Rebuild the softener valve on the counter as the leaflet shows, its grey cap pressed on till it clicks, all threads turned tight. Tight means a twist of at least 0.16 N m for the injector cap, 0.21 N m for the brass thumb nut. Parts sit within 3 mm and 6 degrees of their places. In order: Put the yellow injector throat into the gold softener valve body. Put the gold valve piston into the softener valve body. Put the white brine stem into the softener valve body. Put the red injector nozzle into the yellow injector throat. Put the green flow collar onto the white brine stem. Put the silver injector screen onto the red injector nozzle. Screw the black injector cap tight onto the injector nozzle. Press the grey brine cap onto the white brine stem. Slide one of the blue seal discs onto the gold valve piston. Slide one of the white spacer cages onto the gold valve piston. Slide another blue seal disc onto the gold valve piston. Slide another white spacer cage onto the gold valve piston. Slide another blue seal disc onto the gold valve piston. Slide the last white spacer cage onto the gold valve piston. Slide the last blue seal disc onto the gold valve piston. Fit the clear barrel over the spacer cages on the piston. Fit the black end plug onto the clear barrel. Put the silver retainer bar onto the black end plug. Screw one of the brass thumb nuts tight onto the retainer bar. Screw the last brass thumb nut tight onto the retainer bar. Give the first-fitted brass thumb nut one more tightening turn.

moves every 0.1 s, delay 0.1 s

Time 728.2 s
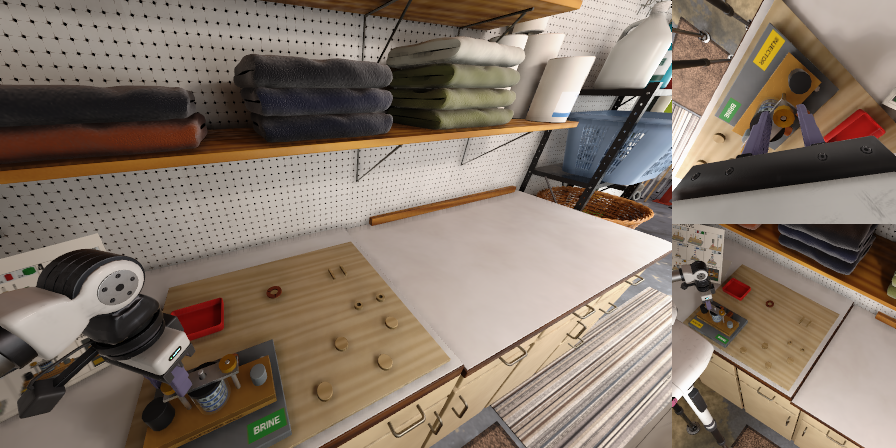C531 R435606296501600499401501515036e418553207

R500500500500444501500e501499500
R500499500500444501500e500500500
R500499500500444500500e500499500
R500500500500443500500e499502500
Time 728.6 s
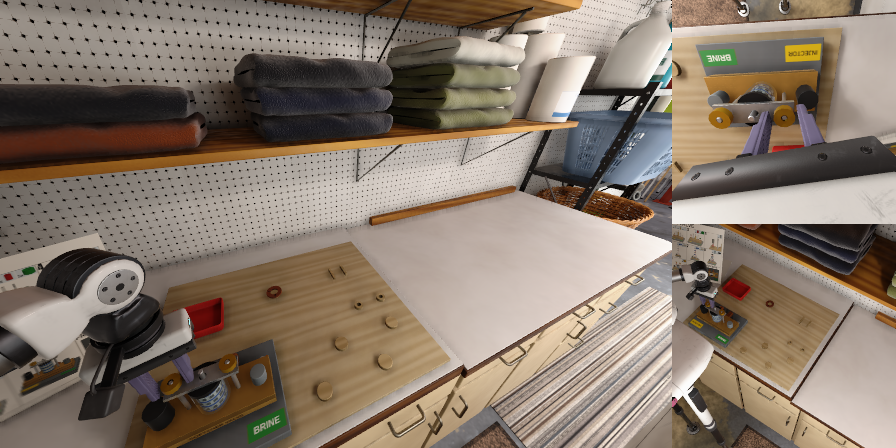C531 R435606296500600499422499437036e418553207

R500501500500443500500e501499500
R500500500500444500500e501498500
R500500500500444500500e499502500
R500500500500444500500e499503501
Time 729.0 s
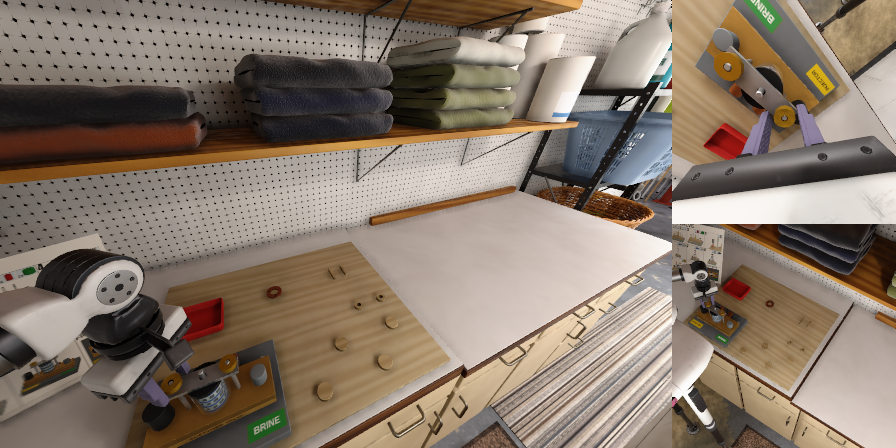C531 R435606296500600499496499400036e419553207

R500500500500444500500e500500501
R500500500500444500500e505490499
R500500500500444500500e505491500
R500500500499458500500e502495500
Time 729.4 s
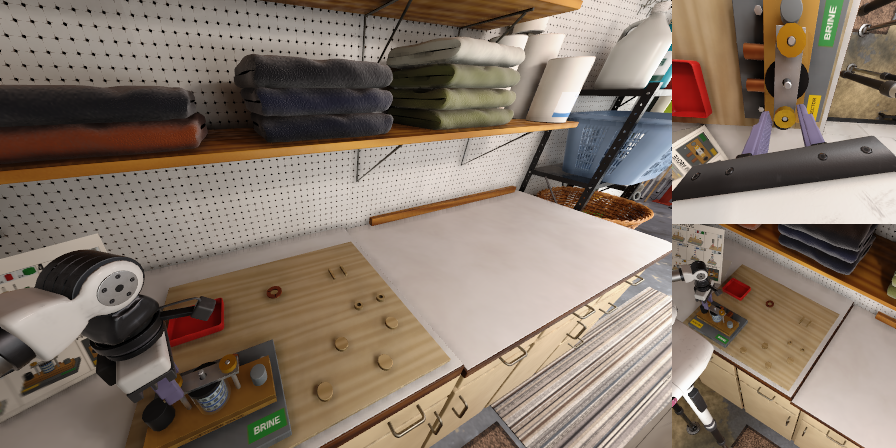C531 R435606296500600499572499430036e419552207

R500500500500481500500
hold
R500500500500500500500
R500500500500500500476
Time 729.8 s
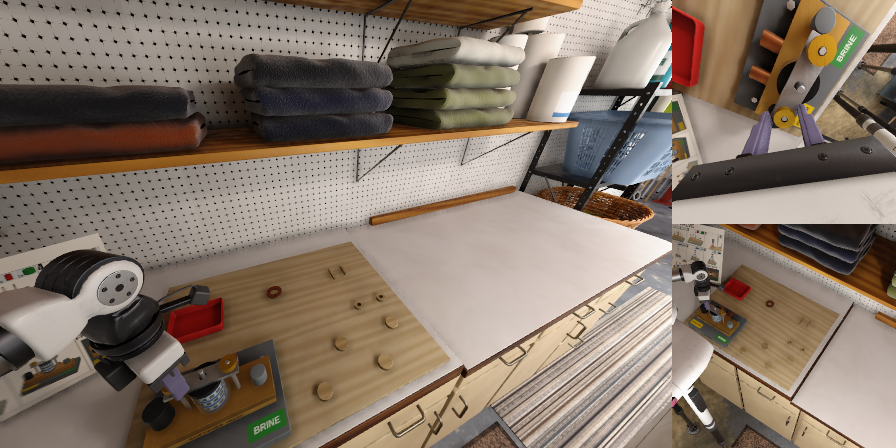C531 R435606296500600499588499453036e420550207

hold
hold
hold
hold
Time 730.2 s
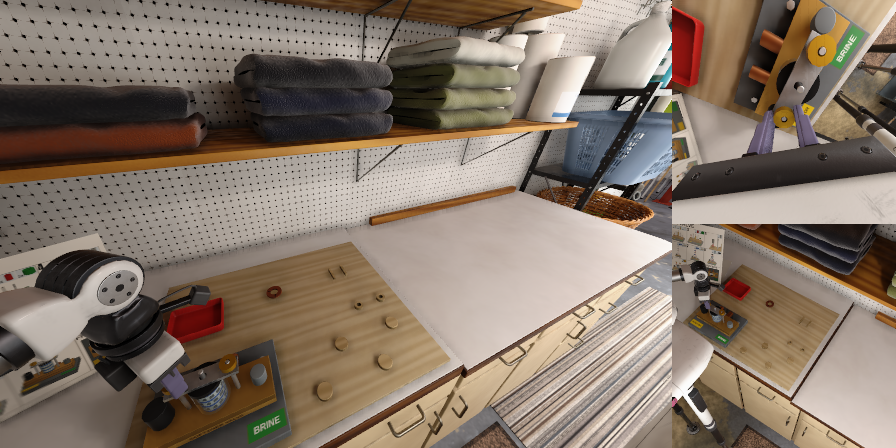C531 R435606296500600499588499453027e420550207

R500500501500514500500
R500500501500535500500
R500500501500548500500e486528506
R500500501500552500500
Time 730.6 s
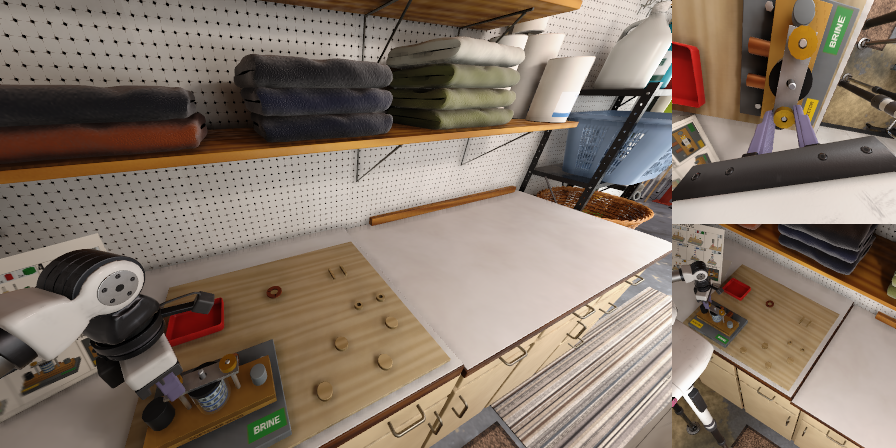C531 R435606295500600499561499420027e417557208

R500500501500553500500
R499500501500554500500e495511503
R499500501500554499500e500499500
R499500501500553499500e500500500
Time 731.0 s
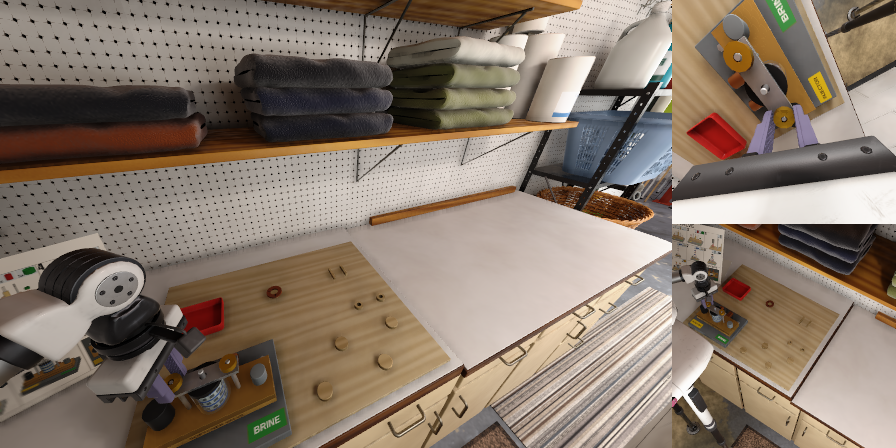C531 R435606295500600499495499400027e414563209

R500500501500553500500e499502501
R500500501501553500500e499503501
R500500501501553500500e501498500
R500500502501553500500e500500500
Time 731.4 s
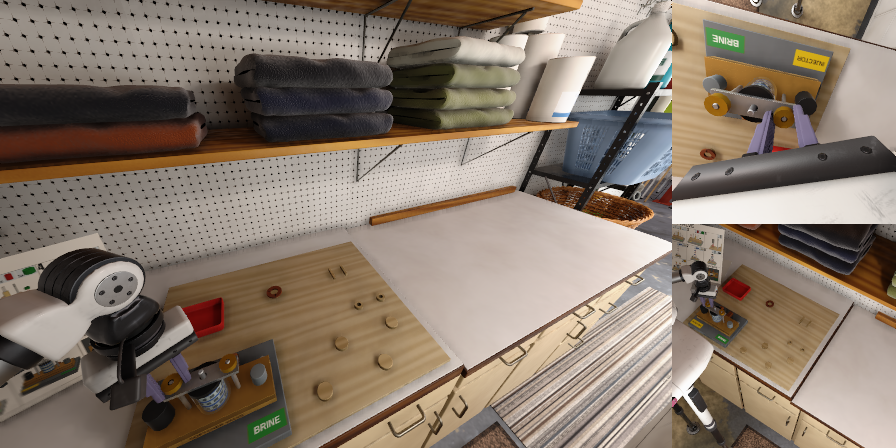C531 R435606295500600498426499433027e414564209

R500500502501553499500e500500500
R500500502501554499500e501498499
R500500502501554499500e500501500
R500500502501553499500e499503501
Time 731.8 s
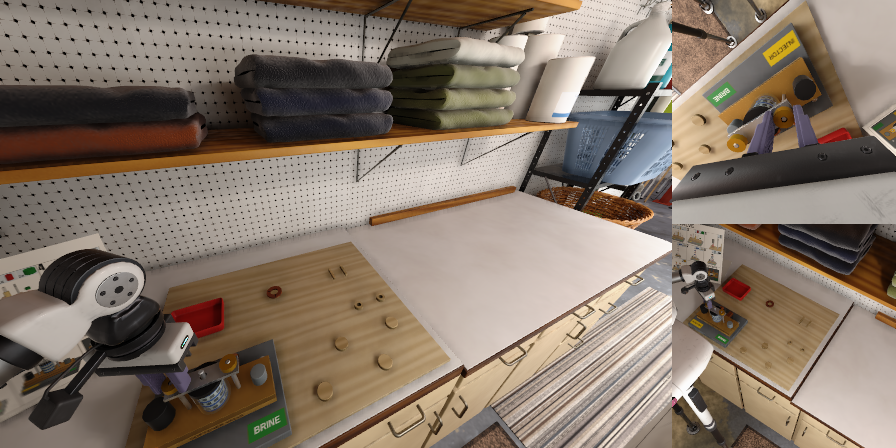C531 R435606295500600498400500505027e414563209

R500500502501553499500e498506501
R500500502500553499500e500499500
R500500502500553499500e499501501
R501500502500553499500e499500500
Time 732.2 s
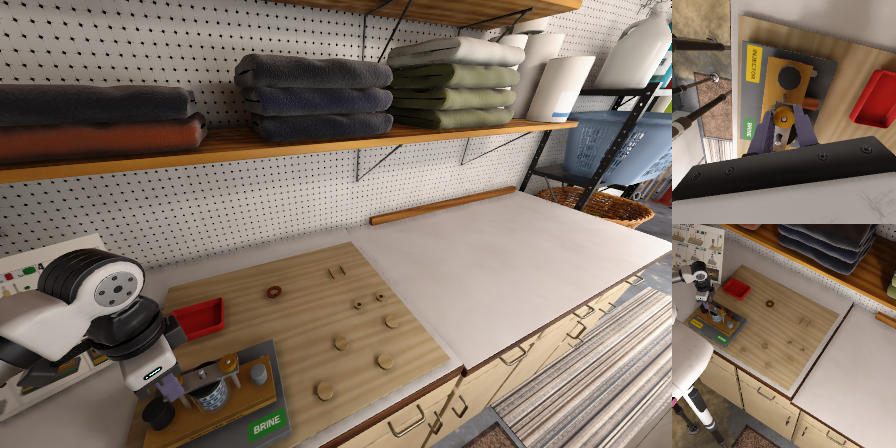C531 R435606295500600498433501574027e414563209

R501500501500553499500e498504501
R501500501500553499500e500500500
R501500501500554499500e501497500
R501500501500554500500e499501500
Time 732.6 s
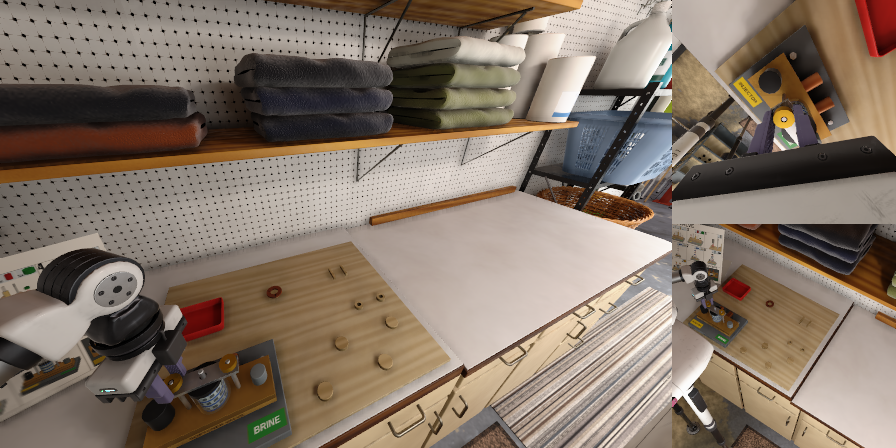C531 R435606295500600499506501600027e414564209

R501500501500553500500e501496500
R501500501500553499500e499501501
R501500501500553499500e499501500
R501500501500553499500e497507502
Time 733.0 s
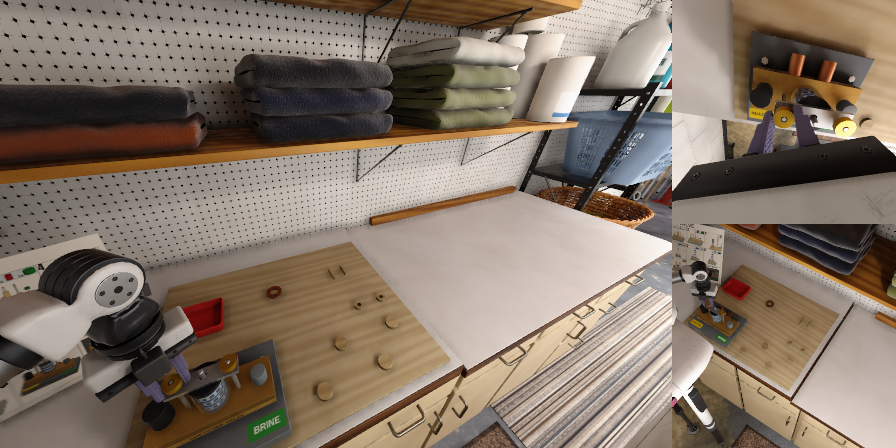C531 R435607295500600498575501566027e414564209

R501500501500553499500
R500500501500553499500e491525507
R500500501501539499500
R500500501501518500500
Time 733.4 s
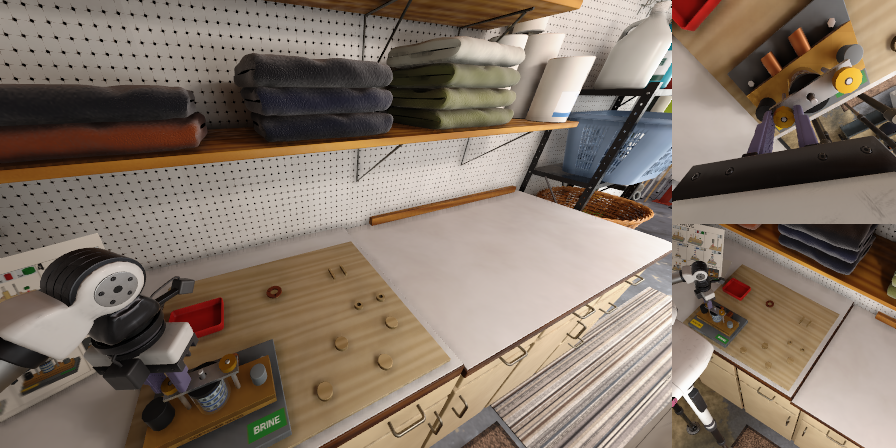C531 R435606295500600498600500491027e411571212

hold
hold
R500500501500499500510
R500500501500499500509
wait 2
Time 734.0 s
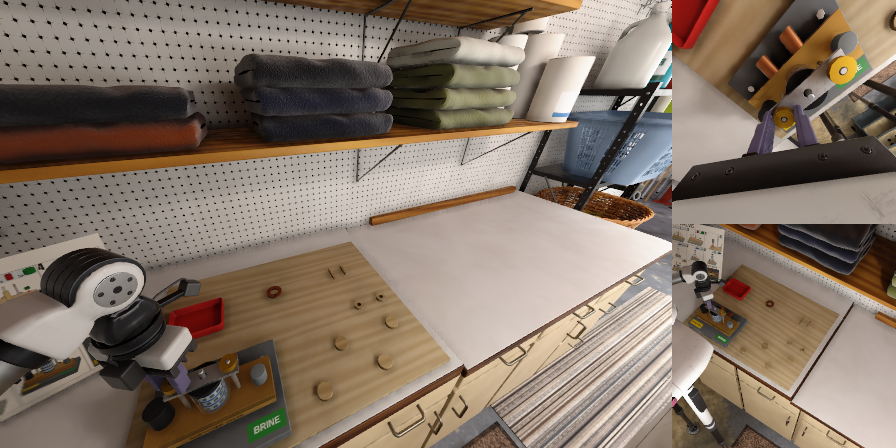C531 R435606296500600498599500487027e411572212

hold
hold
R500500499500495500500
R500500499500474500500
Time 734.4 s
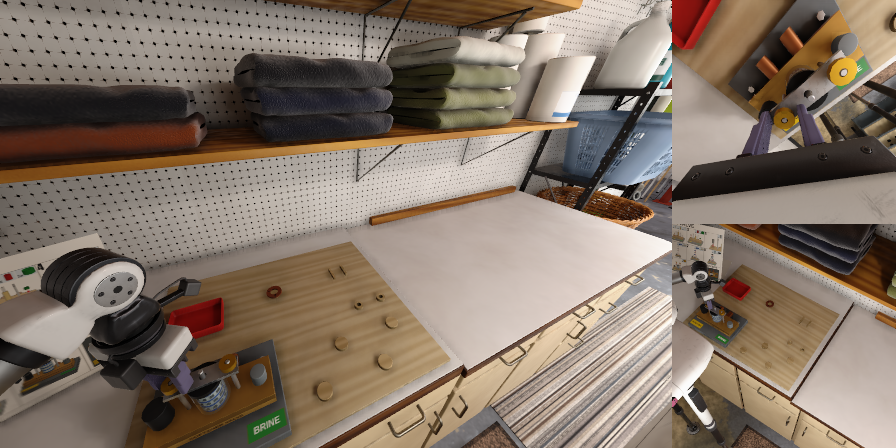C531 R435606296500600498599500487036e411572212

R500500500500454500500e508477491
R500500500500445500500
R500500500500444500500e512470491
R500500499500444500500
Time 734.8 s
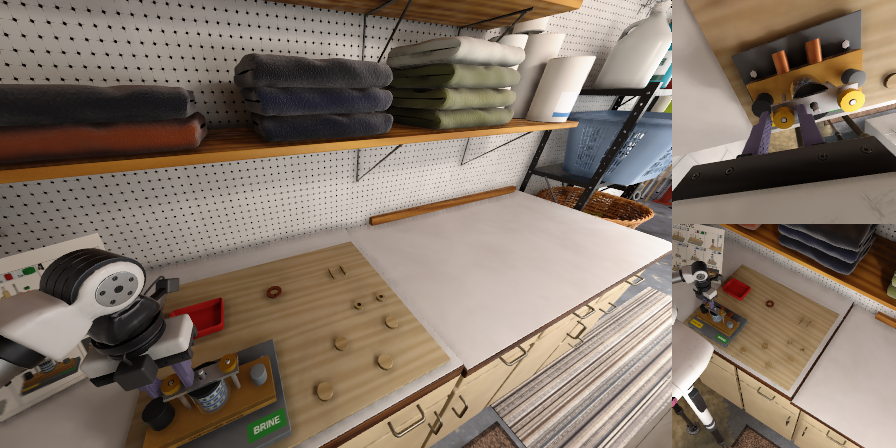C531 R435606296500600499590500543036e414564210

R500499499500444500500
R500500500500444500500e507486497
R500500501500444500500e502495499
R500500500500443500500e501498499
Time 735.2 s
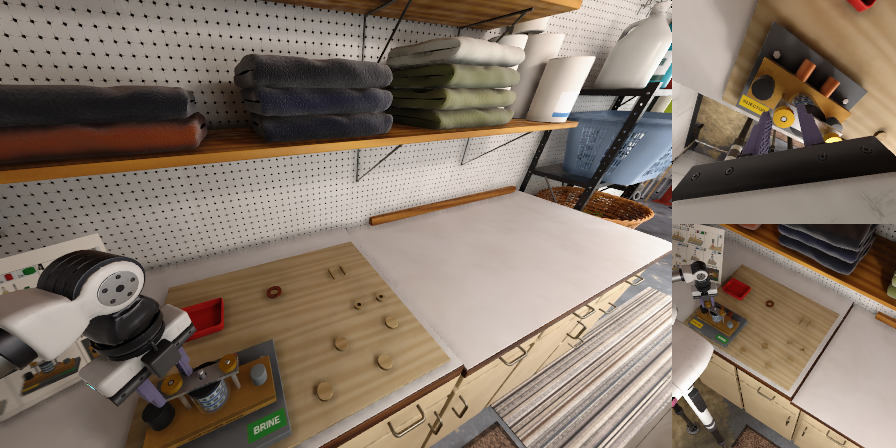C531 R435607295500600498528501596036e418553207

R500500500500443500500e499503499
R500500500500444500500e498505500
R500500500500444501500e501499500
R500500500500444501500e501499500
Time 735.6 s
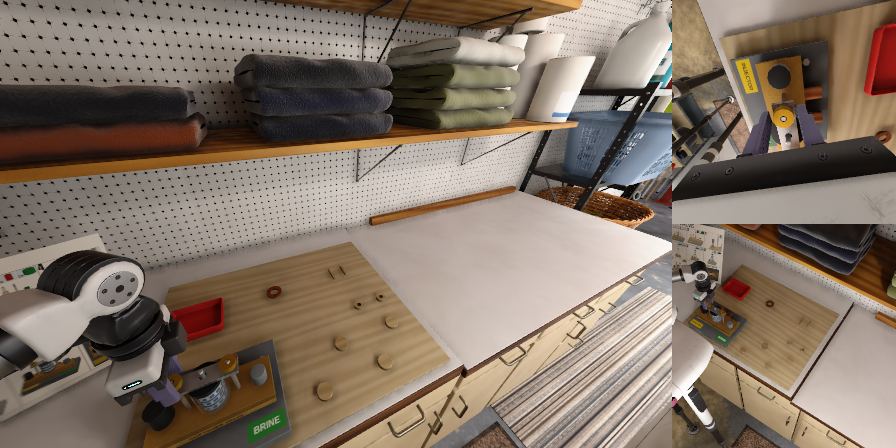C531 R435607296501600499447501585036e418554207

R500500500500444500500e500501500
R500500500500443500500e500499500
R500500500500443500500e500499500
R500500500500444500500e501498499
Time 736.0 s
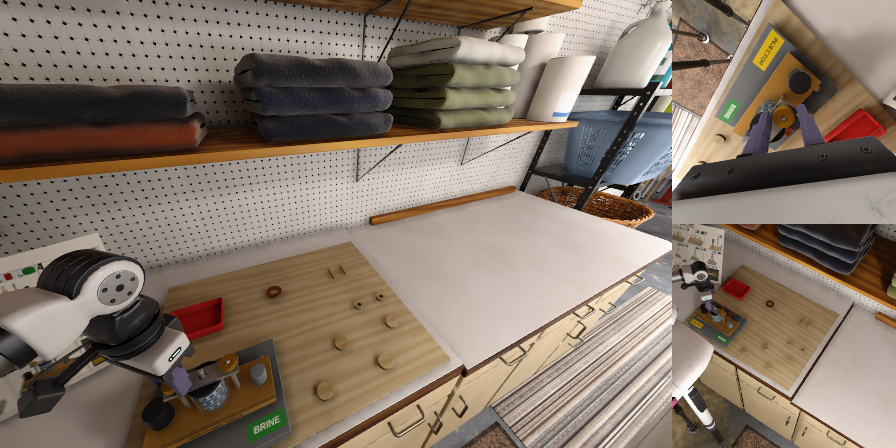C531 R435607296500600499401500516036e418553207

R500500500500444500500e500500499
R500500500500443500500e498505500
R500500500500443500500e501499500
R500500500500444500500e501498500
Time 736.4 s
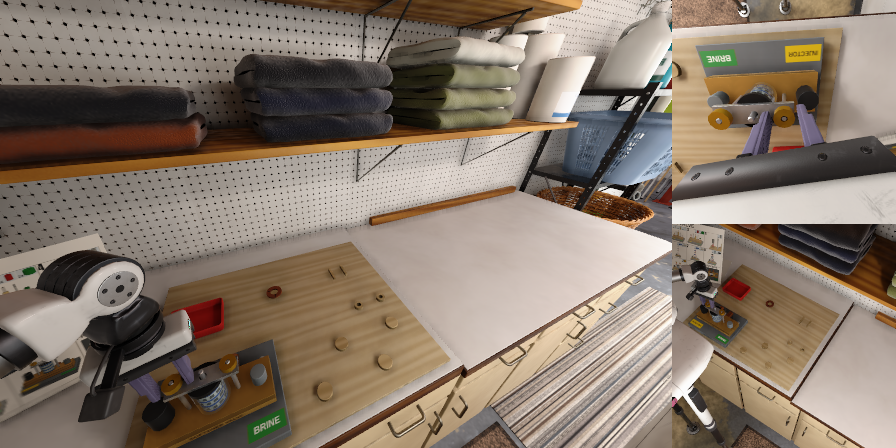C531 R435607296501600499430500429036e419553207

R500499500500444501500e499502501
R500500500500444500500e499502501
R500500500500444500500e500500500
R500500500500443500500e500500501
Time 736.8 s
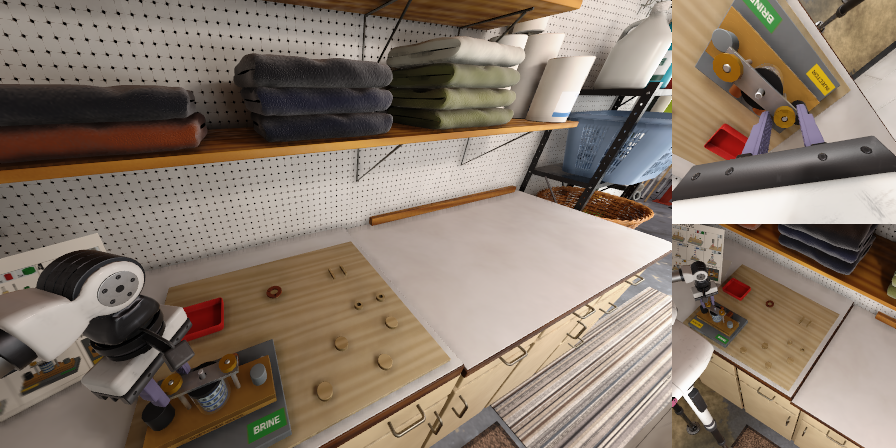C531 R435607296500600499495499400036e418554207

R500500500500443500500e503495500
R500500500499444500500e506487499
R500500500499449500500e503493500
R500500500500469500500
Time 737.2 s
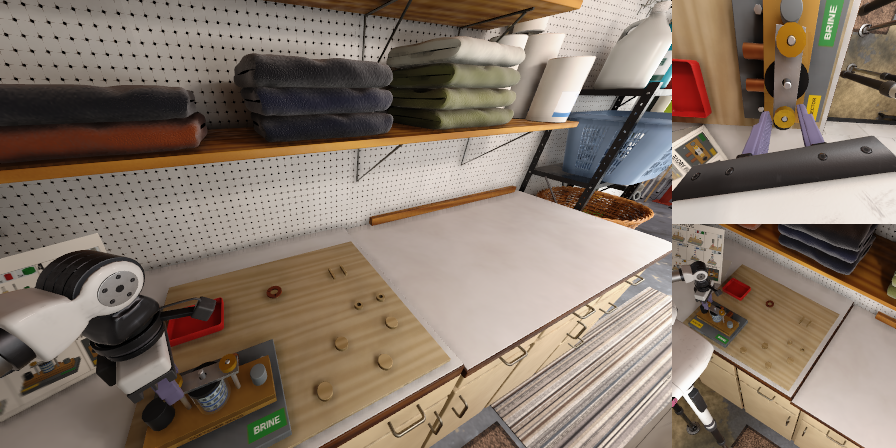C531 R435606296500600499572499431036e420551207

hold
hold
R500500500500500500477
hold
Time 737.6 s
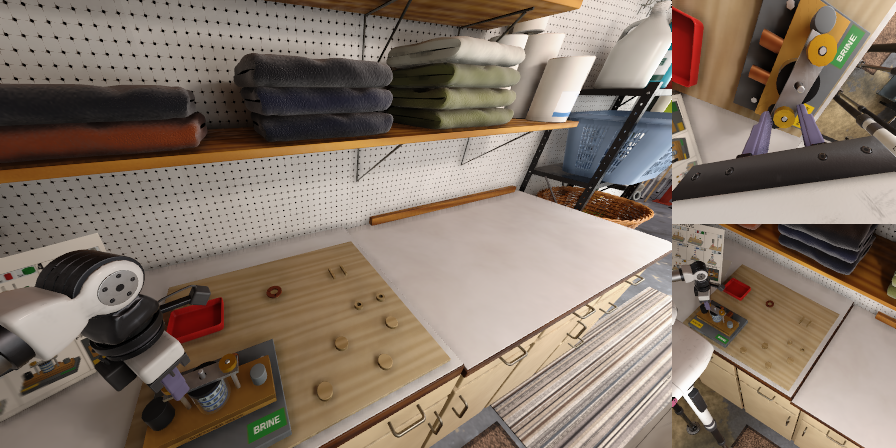C531 R435606295500600499588499453036e420550207

R500500500
hold
hold
hold
hold
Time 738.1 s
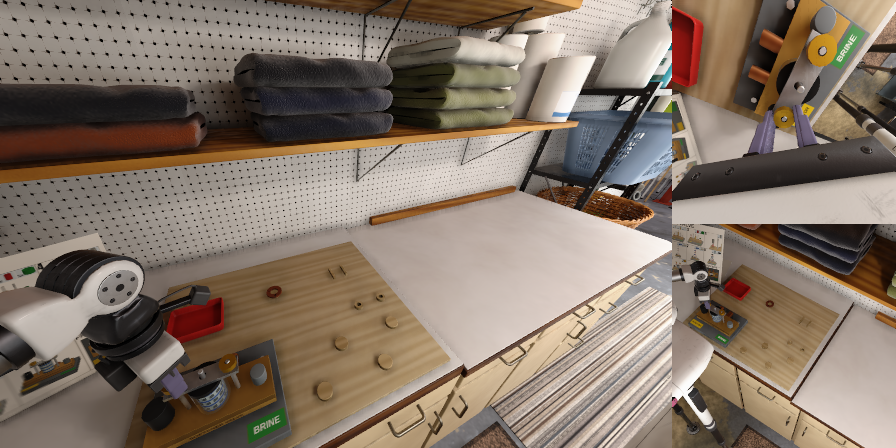C531 R435606295500600499588499453026e420550207

R500500500500514500500
R500500500500535500500e488522504
R500500500500549500500
R500500500500552500500
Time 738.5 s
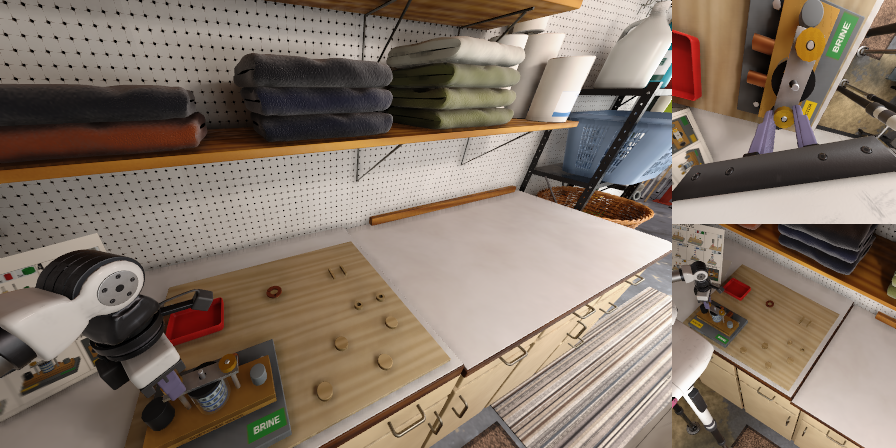C531 R435607295500600499574499433025e418555207

R500500500500552500500
R500500500500552500500e495513503
R500500500500553499500e500501500
R500500501500553499500e500499500
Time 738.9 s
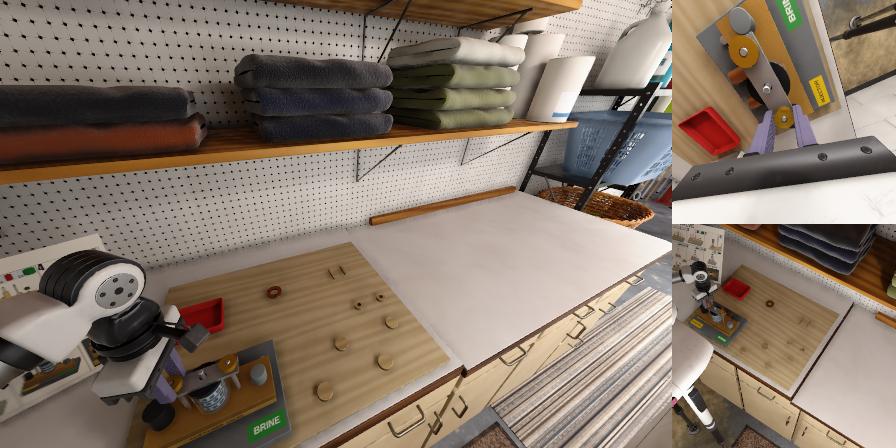C531 R435607295500600499505499400025e414564209

R500500501500553500500e501496499
R500500501500553500500e498504501
R500500501500552499500e499502500
R500500501500552499500e500500500
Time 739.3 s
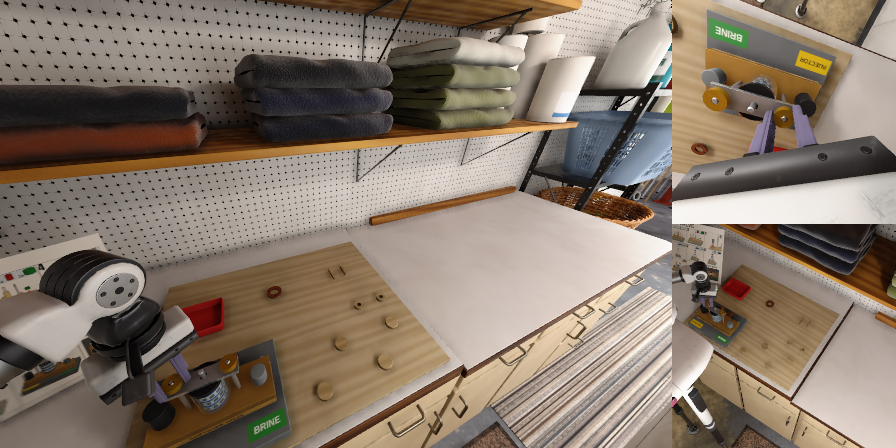C531 R435607295500600499432499426025e414564209

R500500501500553500500e501497499
R500500501500553500500e501497499
R500500501500553499500e499501500
R500500501500553499500e499501500
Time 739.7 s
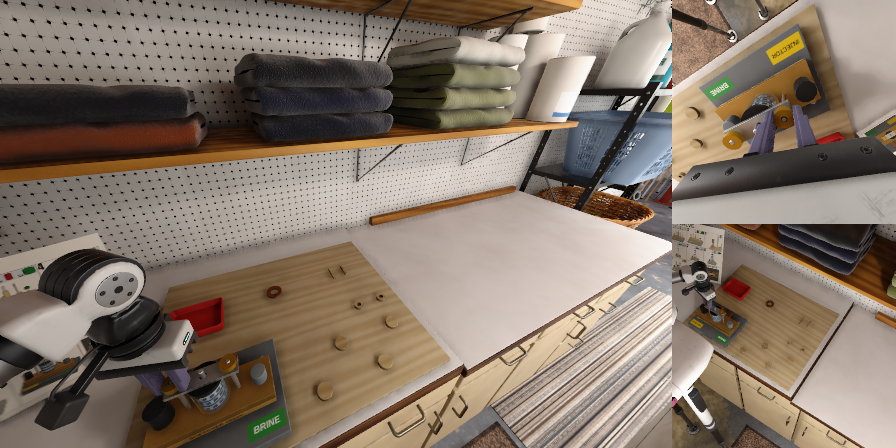C531 R435606295500600498400500496025e414563209

R501500501500552499500e498504500
R501500501500552499500e500499499
R501500501500553499500e500499499
R501501501500553499500e501497499
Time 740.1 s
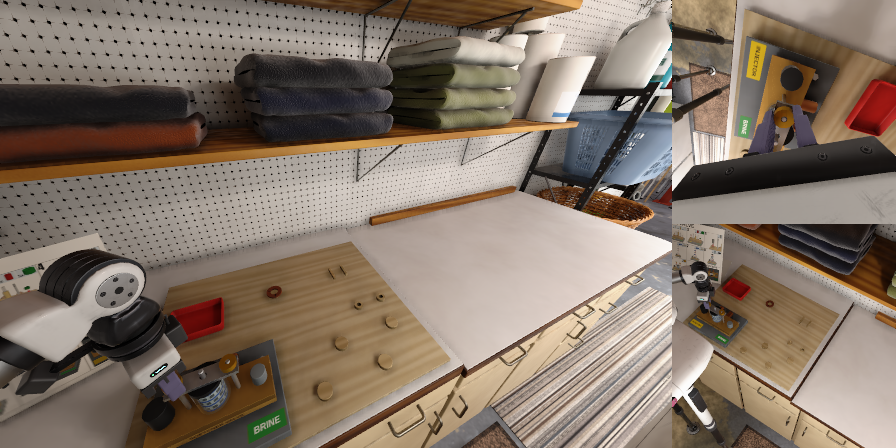C531 R435607295500600498426501568025e414564209

R501501501500553499500e498505501
R501501501500553499500e499503501
R501501501500553499500e501498500
R501501501500552499500e500500500
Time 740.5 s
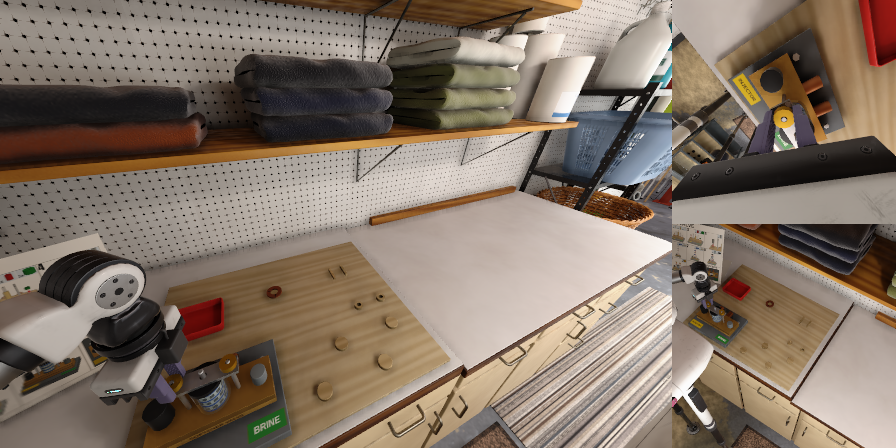C531 R435607295500600499497501600025e414564209

R501501500500552499500e499503501
R501501500500553499500e499503502
R501501500499553499500e500498500
R501501500499553499500e498503502
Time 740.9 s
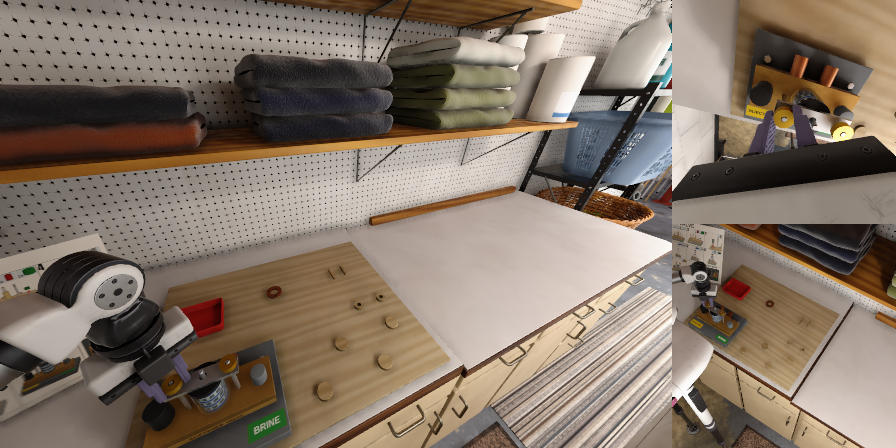C531 R435607295500600499568501573025e414564209

R501501500500553500500
R501501500500552500500
R501501500500539500500
R501501500500518500500
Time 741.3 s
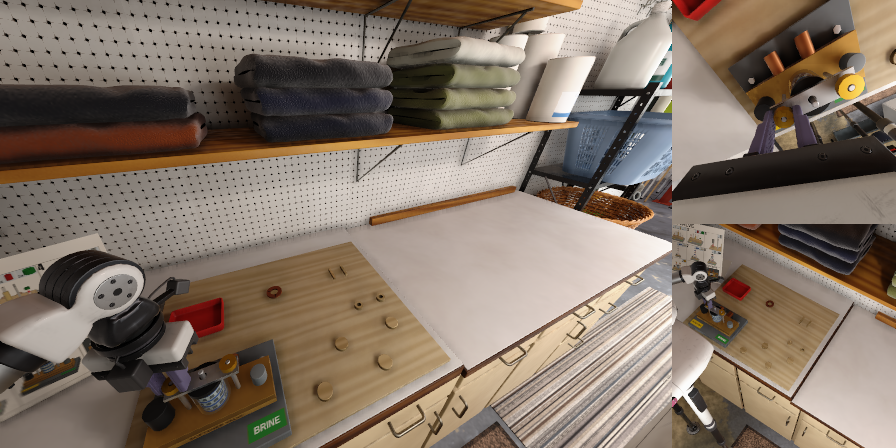C531 R435607295500600499600500495025e411572212

hold
hold
R500500500500500500500
hold
hold
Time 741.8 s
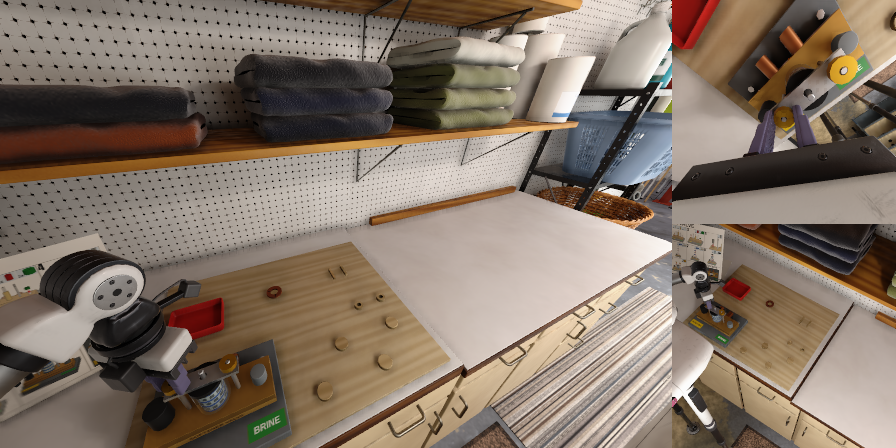C531 R435607295500600499599500486025e411573212

hold
R500500500500500500511
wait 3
R500500500500497500500
R500500500500479500500
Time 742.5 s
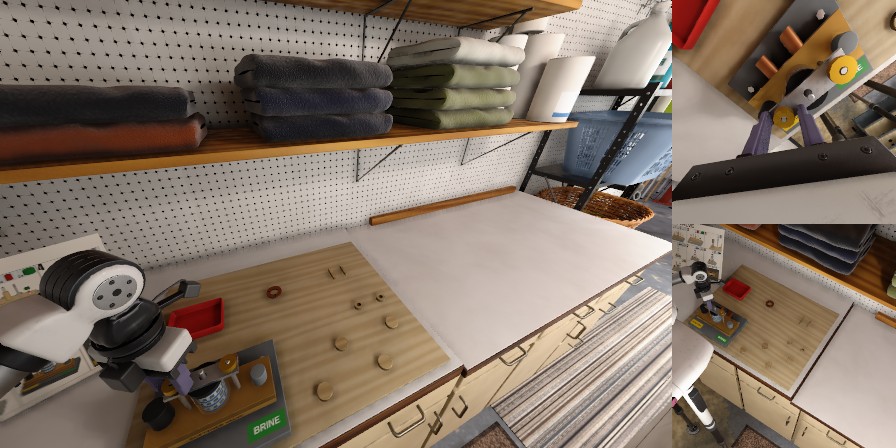C531 R435607295500600499599500486036e411573212

R500500500500458500500
R501500500500448500500e509474492
R501500500500446500500
R500500500500446500500e512471492
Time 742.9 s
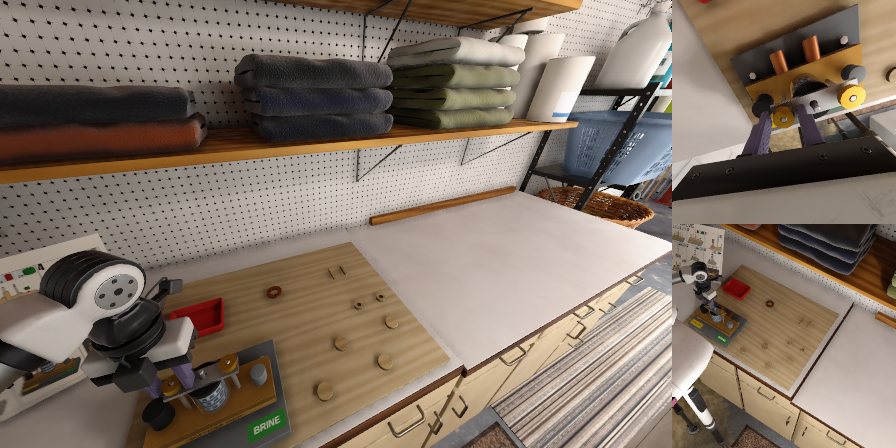C531 R435607295500600499593500537036e413566210

R500500500500446500500
R500500499500446500500
R500500499500446500500e506488497
R500500500500445500500e499502500
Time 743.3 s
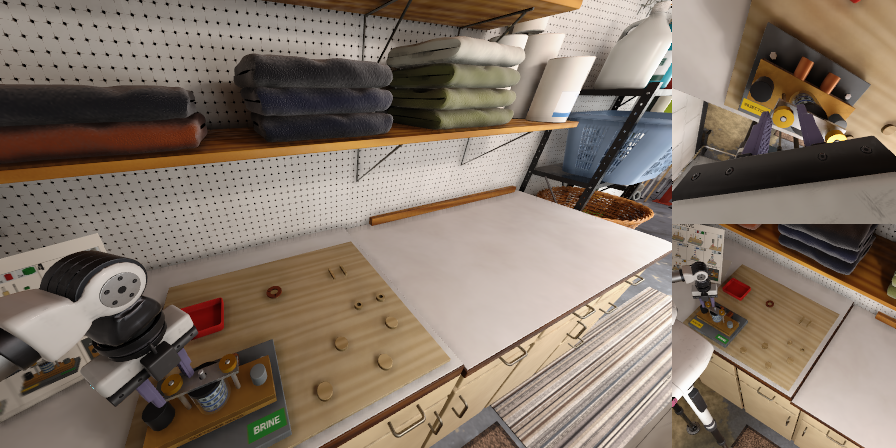C531 R435607295500600498527502596036e419553207

R500500501501445500500e499503500
R499500500500446500500e500501499
R500499500500446500500e500500500
R500500500500446500500e501498500
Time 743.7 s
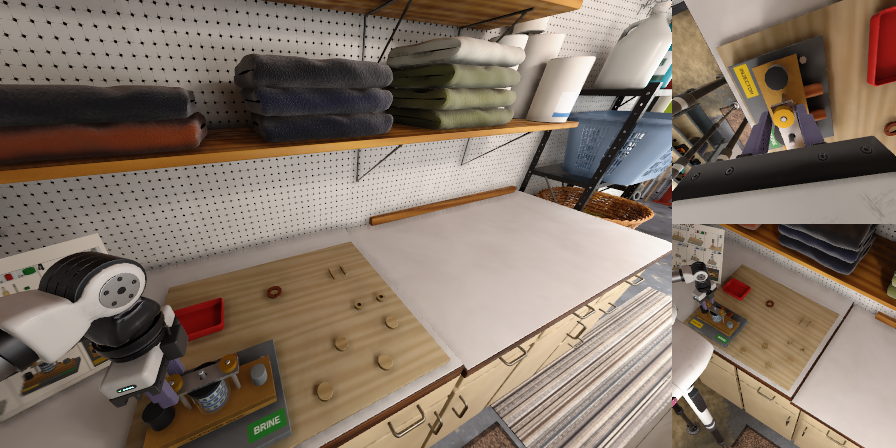C531 R435607295500600499448501586036e418554207

R500500500500446500500e500500500
R500500500500446500500e501498499
R500500500500448500500e500501500
R500500500500466500500
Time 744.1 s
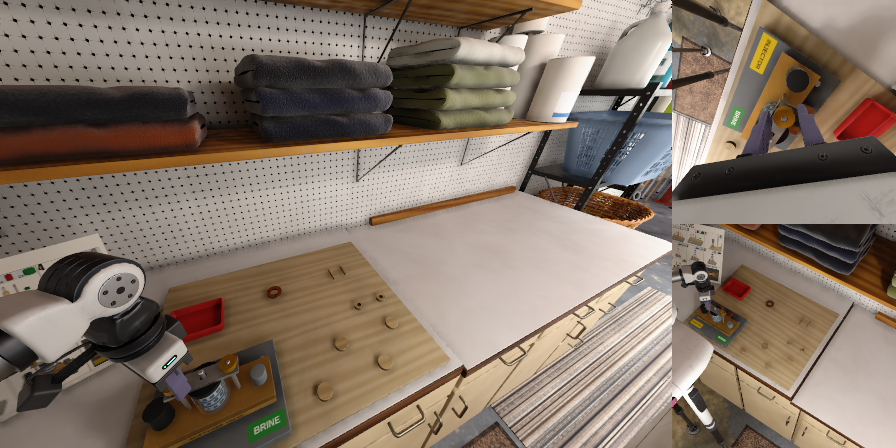C531 R435607295500600499405501531036e419553207

R500500500500487500500
R500500500
hold
R500500500500500500476
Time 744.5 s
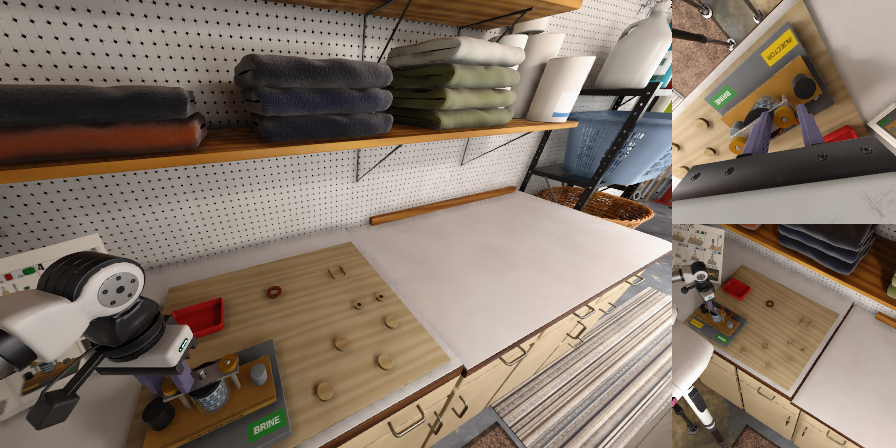C531 R435607295500600499400500501036e419553207

hold
hold
hold
hold
hold
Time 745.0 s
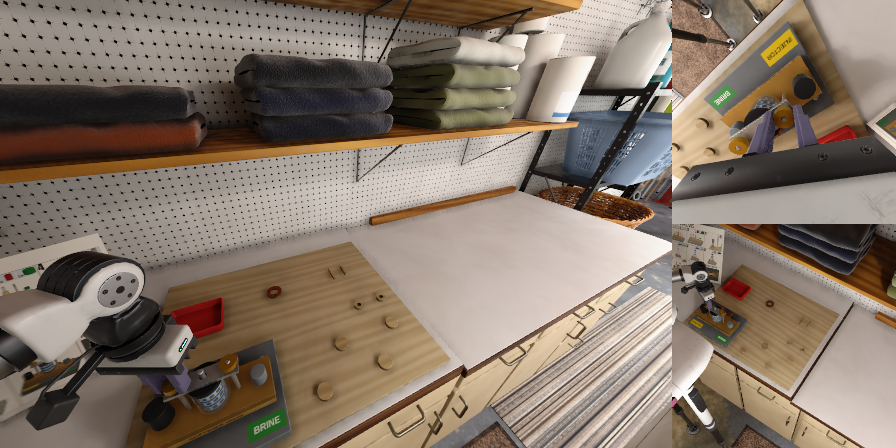C531 R435607295500600499400500501026e419553207

R501500500500503500500
R501500500500517500500
R501500500500533500500
R501500501500542500500
